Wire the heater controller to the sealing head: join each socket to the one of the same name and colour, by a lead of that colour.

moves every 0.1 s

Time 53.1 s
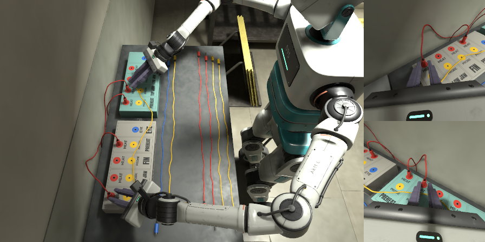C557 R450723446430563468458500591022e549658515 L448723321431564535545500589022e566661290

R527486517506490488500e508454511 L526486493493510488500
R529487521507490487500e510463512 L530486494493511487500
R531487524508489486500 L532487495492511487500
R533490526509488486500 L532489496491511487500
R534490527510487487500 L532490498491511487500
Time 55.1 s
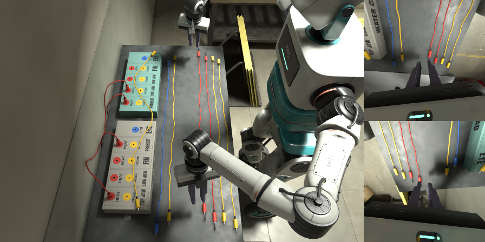C557 R519721507506597524404499527022e571635536 L517721317506597475597501526022e571643288

R516519516515489496500e492512497 L517520501485511496500
R513522512515489497500e488515495 L513522500485511497500e481501514
R510522509514490498500e486514492 L509521500486511498500
R506519505512491499500e485509490 L506519501488509499500
R503516502510493499500e484506487 L504517501491507499500
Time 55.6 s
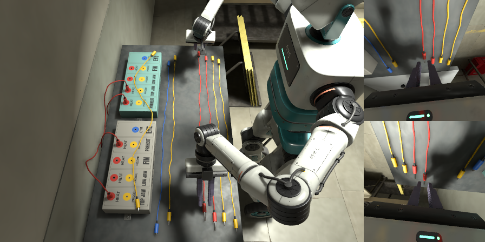C557 R526733513503585552400500506022e565642533 L524733318502585447600500504022e561645295

R501512500507494500500 L501513500493505499500
R501508500504496500500 L500508500496503500500
R500503501502499500500
hold
R500500500
L500500500
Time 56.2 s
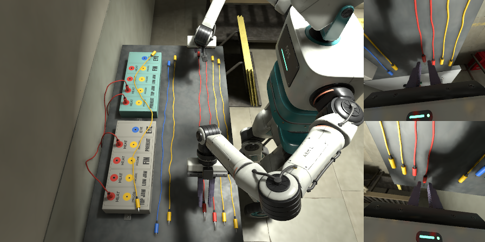C557 R526736514501582557400500502022e561643530 L524736318500582443600500500022e557647298

R500503500 L500503500
R500508499 L501508499500501499500
R500512499e499512501 L501511499499501499500
R500513500e500515502 L500512499
R500511501e499510500 L500511500
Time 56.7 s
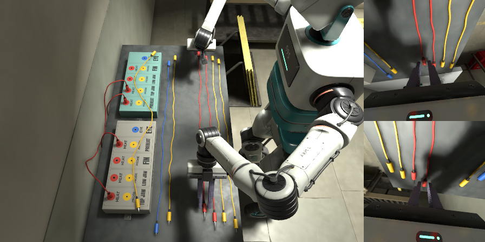C557 R526740513501582557400500502022e560647530 L524740317500582442600499499022e556649299

R499507500e498506498 L500507500
R500504499 L500504500
hold
hold
hold
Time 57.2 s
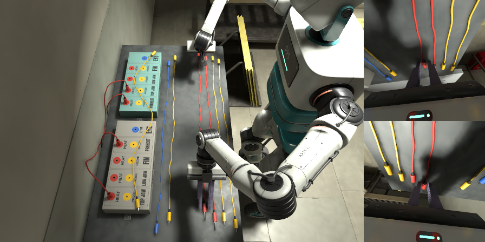C557 R526743513501582557400500502022e560649529 L524743317500582442600500499022e556650299

R500500500500500499478 L500500500500500500478
hold
hold
hold
hold
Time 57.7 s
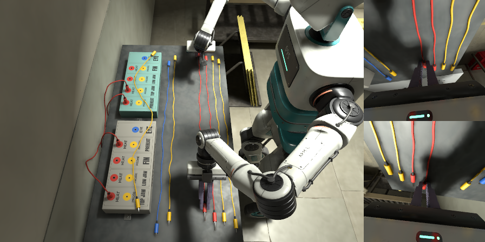C557 R526743513501582557400500502013e560649529 L524743317500582442600500499013e556650299

hold
R500498500 L500498500501500500500
R499489499497502500500 L499489501504498500500
R498478497493505501500 L498478502506495500500
R496468495490508501500 L496468503509492501500
R493463494488509501500 L493463503512491501500
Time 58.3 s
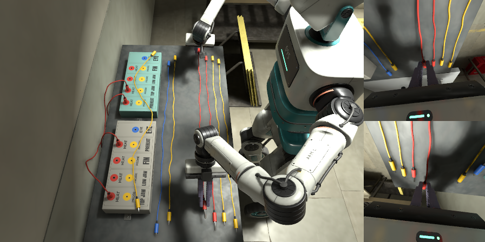C557 R525734512504587549400500509013e565645533 L523734318503587450600500506013e561646295

R489461492487510501500 L489461502514490501500
R486461491486511502500 L485461501514489502500e516487490
R482463490485512503500 L482463501514488503500e514487492
R480466490485511504500 L480466501514488504500
R479468489486511504500 L478468500514489504500
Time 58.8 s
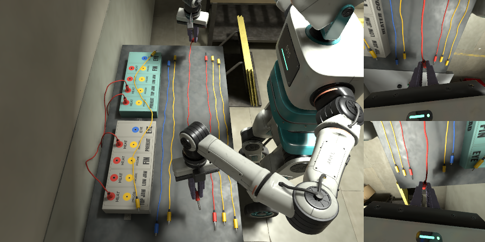C557 R518715508507597524404500527013e572639537 L516715319507596474597500525013e570640289

R477469489486511505500 L476469498514489505500
R475472489486511506500 L475472498514489506500
R474475489486512506500 L474474499514489506500
R472477490487512507500 L472476500513489507500
R471479490487511508500 L470479501513489508500
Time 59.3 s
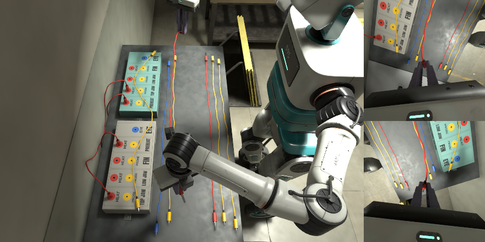C557 R503698501497600495413500550013e572637537 L501698319498600505588499547013e571639288

R471482490487511508500 L470482502513488508500
R470484491488511509500 L469484503512488509500
R468487492488512510500e500499500 L468487503511489510500
R467488492488512510500 L467489504511489510500
R466490492489511511500 L465491505512489510500e499501501
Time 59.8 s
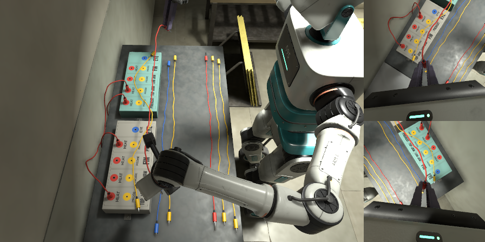C557 R487690497479595476425500566013e571637537 L485690320481595524577500563013e570640289

R465494492489511511500 L464493505511489511500
R464496493489512512500 L464495506510488512500
R464497493490512512500 L463497507510488512500
R463497492491511513500 L462498507510489513500
R461498489491511513500 L461499508509489513500
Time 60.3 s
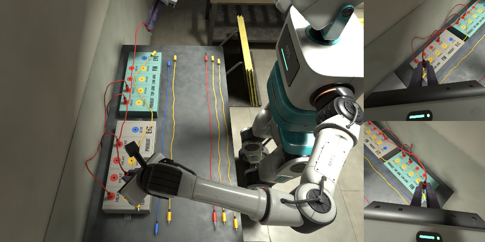C557 R467687493454582466441500581013e570641537 L465687324456582536562499579013e568642289

R460500486492512513500 L460500510508488513500
R459501481493511513500 L459501512507488513500
R460504473494510513500 L459503515506490513500
R462507465495509511500e478500480 L461505517505492512500
R471508456496507509500 L471508521504494508500
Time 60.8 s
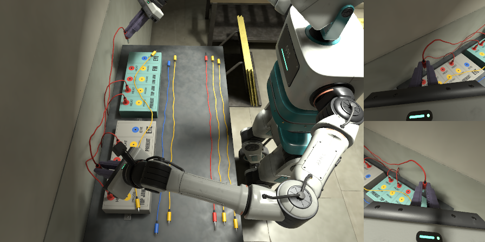C557 R443688480428562468460500592013e561644530 L441688332429562534543500590013e562647294

R484508452498504506500 L485510521502495505500e492500507
R509509458499502503500 L510509518501497504500e507495494
R528511468 L531512514e522495483
R525526482 L527527508
R510543492500500500500 L511544504
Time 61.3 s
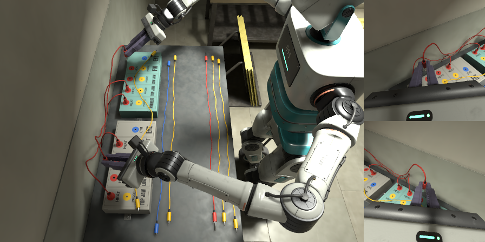C557 R446693461423556470464500593013e557645526 L445693340424557532539501592013e565647291

R498549497 L498550501
R494540499 L494541500
R495528500e494516493 L495528500
R496520500e496509494 L496520500e493506505
R497511501e498505497 L497511500
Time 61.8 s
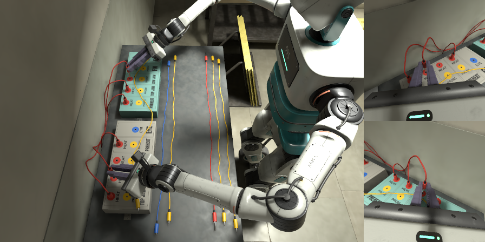C557 R445715460423556470464500593013e554656523 L444715340424557532539500592013e562654293

Re498501498
hold
hold
hold
hold
R500504499 L500503499
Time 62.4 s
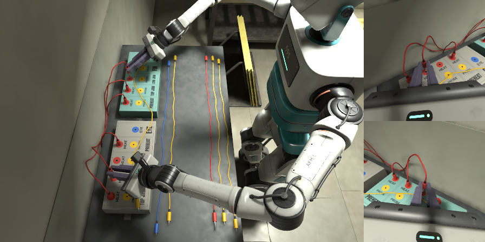C557 R445716460423556470464500593013e554656523 L443717340425557532539500592013e561655294

R500508499 L500507498
R500509499 L499509499
R500508500 L500509500
R500509500 L500510501
R500510500 L500511500
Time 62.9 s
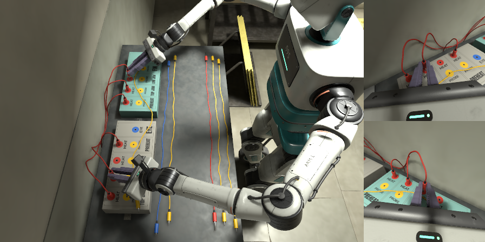C557 R445720460423556470464500593013e554659522 L443720340424557532539500592013e561657294

R500512500 L500512500
R500513500 L500512500
R500517501 L500515500
R500518501500500499500 L500516500
R501520501 L501519499
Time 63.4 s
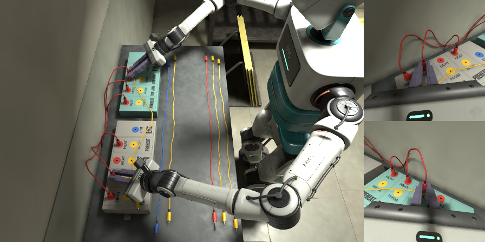C557 R445724460422554469463500593013e554664522 L443725340423555532539500592013e560659295

R501524501 L501523499
R501528501e499506496 L501524499
R502528501501501496500e498507495 L501523499
R502523501e498504496 L501523499
R502522500e498501497 L501522499
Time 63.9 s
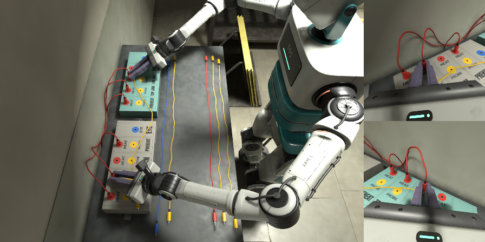C557 R445727460420552469464500593013e555667521 L443727340422553533539500592013e560661296

R501516500e496495497 L501515499
R501509500 L501509499
R501508500 L501508500
hold
hold
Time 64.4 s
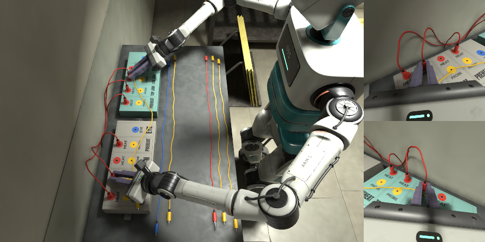C557 R445727460422554470464500593013e554665522 L443727340423555533539500592013e560660295

R501503500 L500502500
R501499500 L500498500
R501498500
L500497500
hold
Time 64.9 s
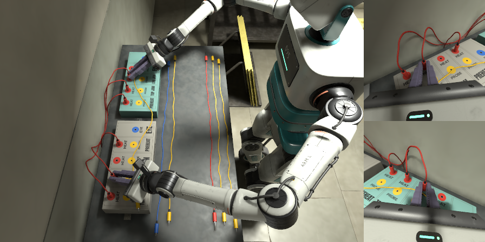C557 R445727460423556470464500593013e554664522 L443727340425557532539500592013e560659295

hold
R501498500500500500510 L500497500500500500510
R501498500500500500509 L500497500500500501509
hold
hold
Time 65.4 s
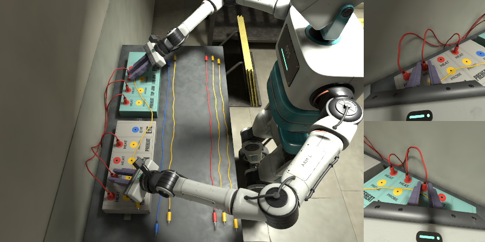C557 R445726460423556470464500593022e554663522 L443726340424557532539500592022e560659295

L501502499
hold
R503499502501498498500 L503499498500501498500
R509494504502496495500 L510494496498503495500
R516489507503494493500 L517490493496506492500
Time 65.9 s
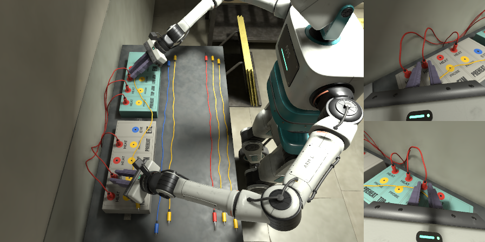C557 R447724461427560468460500592022e554658522 L446725339428561533542500591022e561658294

R523488511505492490500 L522487492495508490500
R527487514506491488500e509470510 L527487491495510489500
R531487515507490487500 L531486490494511488500
R535488515508488487500 L534487489492512487500
R536488516509487487500 L535488488491512487500
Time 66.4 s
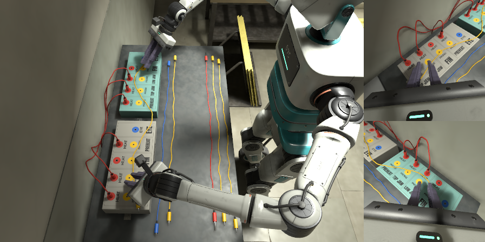C557 R462718468446576465446500584022e560644529 L460718333448577536557500582022e567653289

R537491517509488487500 L536491487491511487500
R538492518510488487500 L536492488490511487500
R538493520511488487500 L537494488489512488500e503486499
R538495521511488488500e508488504 L538496487489512489500
R538497521511489489500 L538497487488511489500
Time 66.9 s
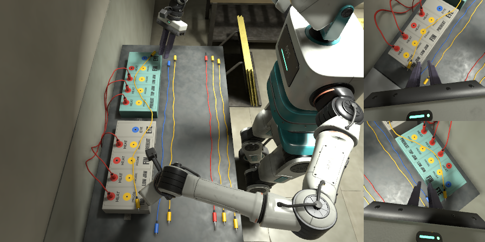C557 R485713479475593473427500568022e566639533 L483713326476593527575500566022e571646287

R538498521512489489500 L538499487487511489500
R539501521513488490500 L538501487487511490500
R538503522514488490500 L538502487488511491500
R538504522514489491500 L538504488487512491500
R538506521514489492500 L538506488486512492500
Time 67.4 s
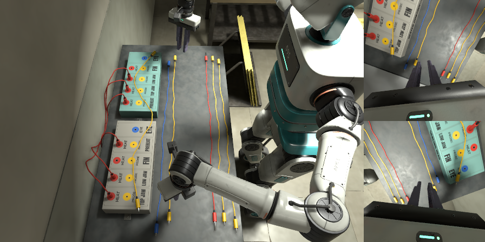C557 R504714489494599491415500552022e570635536 L502714319495600509587500549022e575644285

R538508522514489492500e506495503 L538508488486511492500
R538510521514489493500e505495502 L537510488486511493500
R535512519515489494500 L535512488486511494500
R532514517515488494500 L532513490486511494500
R528515515515488494500e496508500 L528516492486511495500
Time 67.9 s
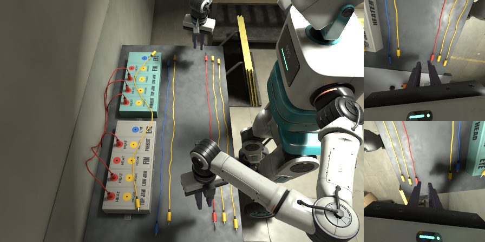C557 R526720501506598521404500530022e573634537 L523720312506597478596500527022e579645283

R524517513515489495500 L523518493485511496500
R519519511515489497500 L519519494485511496500
R515521508515489497500 L515521495485512497500
R511522505514490498500 L511522497486511498500e482502509
R507520503512491499500e481514487 L507520499488509498500
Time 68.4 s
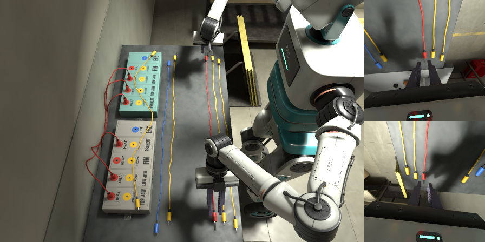C557 R535731505504587548400500509022e565638532 L532731310503587451600500506022e574647286

R504517501510492499500e483517488 L504516499490507499500
R502513501508494499500 L502513500493506500500
R501508500505497500500 L501509500496504500500
hold
hold
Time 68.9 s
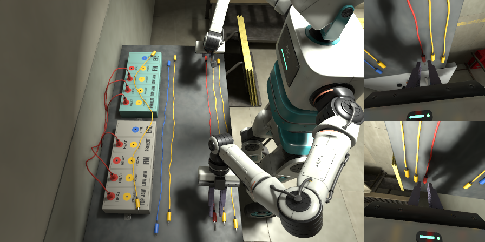C557 R535736505501582557400500502022e558643527 L533736309499582443600500498022e567649289

hold
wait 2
L499500499
hold
R500500500500499500500
hold
